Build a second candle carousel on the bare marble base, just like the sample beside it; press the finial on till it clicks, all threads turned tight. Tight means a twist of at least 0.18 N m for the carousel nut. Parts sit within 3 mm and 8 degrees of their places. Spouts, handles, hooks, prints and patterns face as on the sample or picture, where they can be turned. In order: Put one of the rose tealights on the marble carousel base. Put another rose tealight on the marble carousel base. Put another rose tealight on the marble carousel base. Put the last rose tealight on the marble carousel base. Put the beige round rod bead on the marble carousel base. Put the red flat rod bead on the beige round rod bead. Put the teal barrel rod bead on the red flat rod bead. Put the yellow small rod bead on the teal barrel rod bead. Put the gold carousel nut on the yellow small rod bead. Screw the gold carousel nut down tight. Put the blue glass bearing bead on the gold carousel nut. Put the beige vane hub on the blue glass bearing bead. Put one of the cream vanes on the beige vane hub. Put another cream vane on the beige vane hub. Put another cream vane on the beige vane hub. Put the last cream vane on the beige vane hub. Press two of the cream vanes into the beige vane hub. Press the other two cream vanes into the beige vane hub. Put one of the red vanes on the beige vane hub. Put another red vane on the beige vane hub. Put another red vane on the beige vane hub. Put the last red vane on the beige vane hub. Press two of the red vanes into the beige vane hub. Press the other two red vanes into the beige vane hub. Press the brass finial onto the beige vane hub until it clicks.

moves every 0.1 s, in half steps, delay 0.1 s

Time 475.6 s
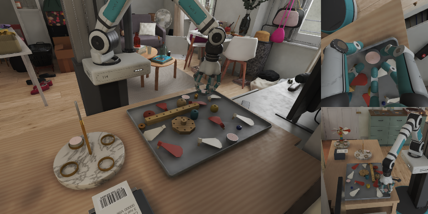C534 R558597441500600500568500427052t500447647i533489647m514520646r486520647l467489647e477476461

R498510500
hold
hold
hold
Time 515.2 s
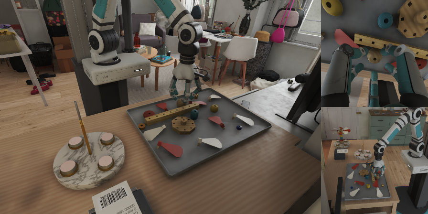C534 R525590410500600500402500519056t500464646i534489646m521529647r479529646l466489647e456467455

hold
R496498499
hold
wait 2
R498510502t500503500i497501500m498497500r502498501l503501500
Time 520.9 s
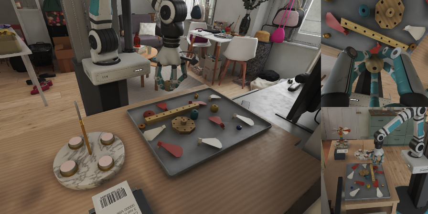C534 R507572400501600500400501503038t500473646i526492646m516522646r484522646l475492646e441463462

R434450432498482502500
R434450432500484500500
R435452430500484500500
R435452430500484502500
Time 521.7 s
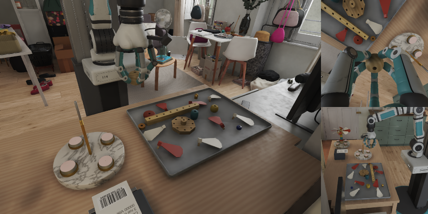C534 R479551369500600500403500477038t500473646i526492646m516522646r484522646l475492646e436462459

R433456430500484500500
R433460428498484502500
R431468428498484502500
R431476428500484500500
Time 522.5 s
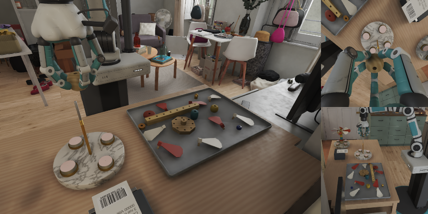C534 R451542338500600500411500455038t500473646i526492646m516522646r484522646l475492646e434468439

R487520492
hold
hold
hold
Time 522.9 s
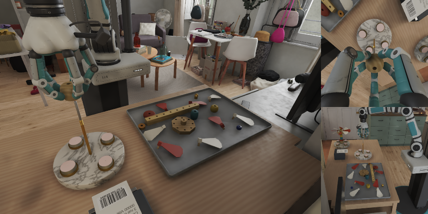C534 R449545336501600500412500452038t500473646i526492646m516522646r484522646l475492646e434469436

hold
Rt500508497m493490495r508490495l511503495
hold
R499498504
hold
R500498502
hold
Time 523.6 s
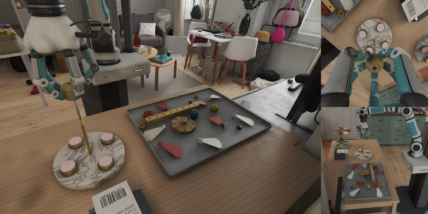C534 R449545336500600500412500452038t500473646i526491646m516522646r484521646l475492646e434469437

hold
R500506502
R502514502
R502516502
R500514502
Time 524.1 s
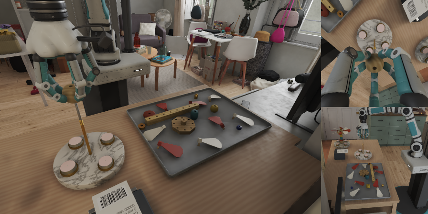C534 R449548336500600500412500452038t500473646i526491646m516522646r484521646l475492646e434469436

R498526502
R498540502
R498548502
R498548500500500500500
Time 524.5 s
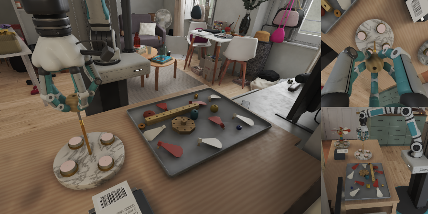C534 R449555336500600500412500452038t500473646i526491646m516522646r484521646l475492646e434470435

R500538502
R500530502
R500538502
R498548502
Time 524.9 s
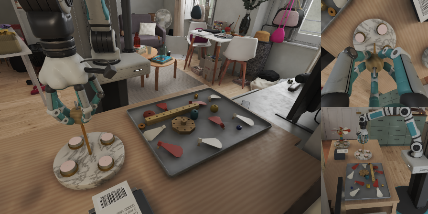C534 R449565336500600500412500452038t500473646i526491646m516522646r484521646l475492646e434471432

R500550502i489502496m492490495l511502496
R500544502
R500524502
R500506502
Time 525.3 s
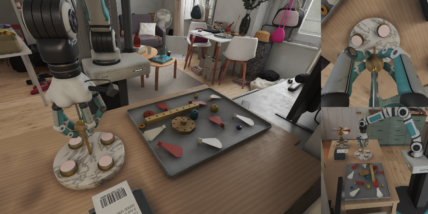C534 R449574336500600500412500452038t500473646i526491646m516522646r484521646l475491646e435472430

hold
hold
R500498502494500509500t500507497i491502496m494492496r506492495l509502496
R502498502488500520500t500506498i492501497m495493497r505494496l508501497
R503498505485500528500t500505498i493501497m496495497r504495497l507501497
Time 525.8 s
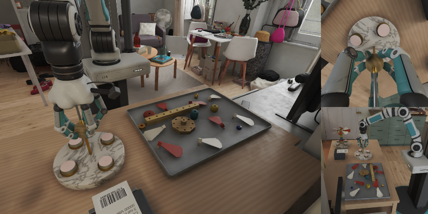C534 R449575336495600497413495452038t500473646i526491646m516522646r484521646l475491646e435472430

R505500505485500530500i494501498l506501498
R505502505483500532500t500504499i495501498m496495498r503495498l505501498
R503504505482500533500l504501498
R503504505483500532500t500503499m497494497
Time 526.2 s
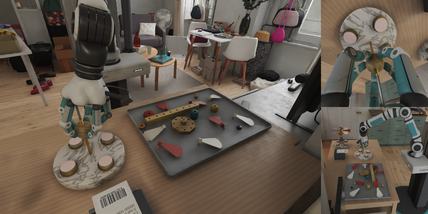C534 R450575337473595485417469454040t500473646i526490646m516524647r483523647l475491646e439471433

R504508503484500526500i496502498m497493497r504495497l503501499
R502522502489500516500l503501499
R500540502
R500548502i497503499l503502499
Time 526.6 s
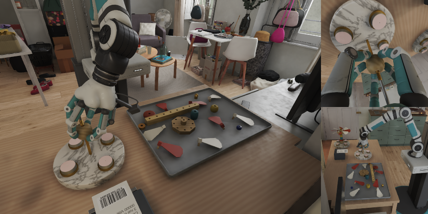C534 R450578337458588477423452458041t500474646i526490646m516525648r483524647l475491646e444472434

R500544502
R500540502
R498536502
R498528502i497503499m498491496l503502499
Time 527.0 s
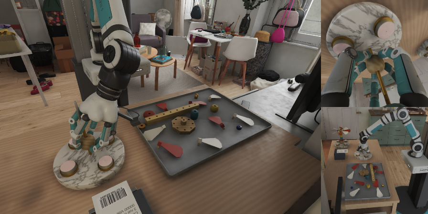C534 R450589337458588477423452458041t500474646i526491646m517525648r483524647l474492646e446475429

R500522502t500502499
R500516502
R500510502
hold
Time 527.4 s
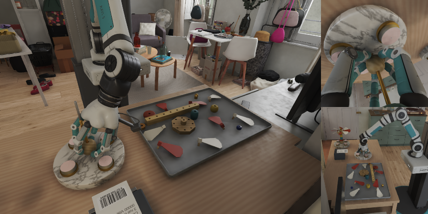C534 R450593337458588477423452458041t500474646i526491646m517525647r483524647l474492646e446476427

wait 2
Rt500501500i499502500m498496499r502497499l501501500
Rt500499500i499500500m499500500r500499500l500500501
Ri500499500m500501500r500501500l499500500
Rt500499500i501499500m501500500r500501500
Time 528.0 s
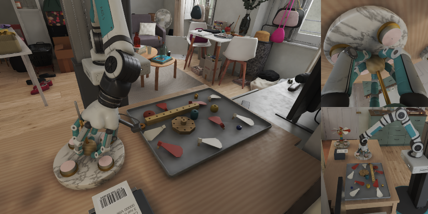C534 R450593337458588477423452458043t500473646i527491646m517526648r483525647l474492647e446476427

Rt500499500m501500500r500501500l499499500
R498498500t500498500i502500500m501501500r499501500l499499500
Rt500496500i503499500m502503500r498502500l497499500
Ri502500500
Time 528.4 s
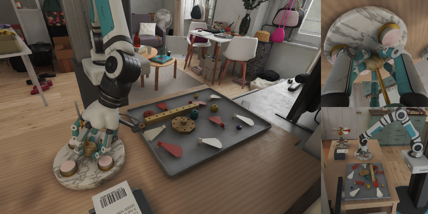C534 R450593337458588477423452458046t500471646i529490646m519527648r482526647l472491647e446476427

Rm501501500l497499500
Rt500498500i501500500m500500499r499500499
R500488502m500499499l498499500
R501468504
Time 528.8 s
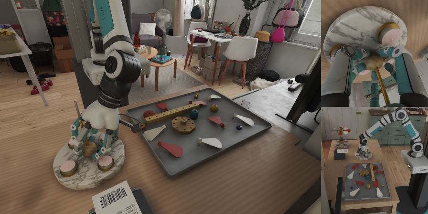C534 R450592337458588477423452458051t500467646i531490646m520528647r481527647l469490647e446476427

R509458508i501500500
R520464514
R535468522502498498500
R552462531
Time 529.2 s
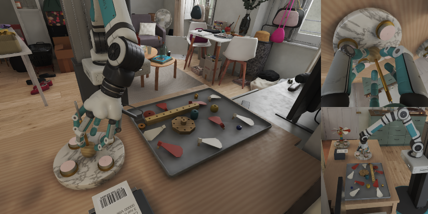C534 R453585339458588477423452458051t500467646i531490646m520527647r480527646l468490647e446474431

R557462544507494495500
R559472559514488490500
R557484572517484485500
R553494584517484483500
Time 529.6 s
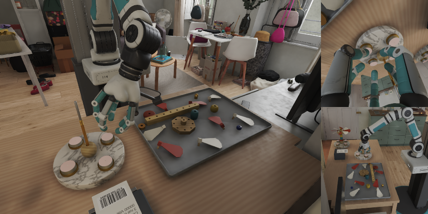C534 R467579350465591480424460449051t500467646i531490646m520527647r480527646l468490647e447470438

R550502590517482483500
R547510591517482481500
R545516591517482481500
R541520592517480481500
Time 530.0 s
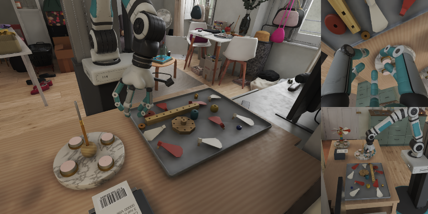C534 R478580370479597488428477435051t500467646i531490646m520527647r480527646l468490647e444466448

R540530588515480480500
R537540581514482480500
R529546566511484482500
R517548541509486485500
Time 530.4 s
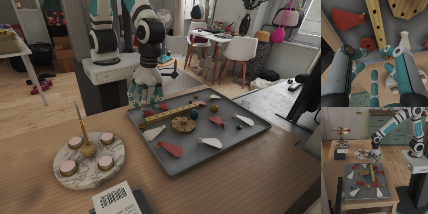C534 R488587388494600496436493424051t500467646i531490646m520527647r480527646l468490647e442464455

R507536519506492491500
R501516506503498494500
hold
hold
